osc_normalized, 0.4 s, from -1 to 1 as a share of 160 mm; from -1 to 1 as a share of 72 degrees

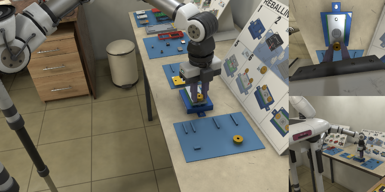R 754 -153 55, 0 -1 -100, 100 9 0, 23. Base. Camera 459 -745 574, 16 77 -61, 96 -27 -9

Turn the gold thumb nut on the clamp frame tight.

[0.005, 0.002, -0.004, -0.001, -0.002, -0.331, 0.74, 0.000, 0.000, 0.000]
